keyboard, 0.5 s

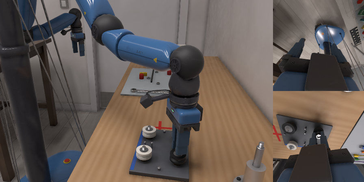R 110 364 501, 0 100 0, 21 0 -98, 16. L -360 340 1440, 0 100 0, 58 0 -81, 94. Base. Camera 427, 0 38 92, 100 0 0

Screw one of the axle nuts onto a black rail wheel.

R> a1 s2 e60 x16
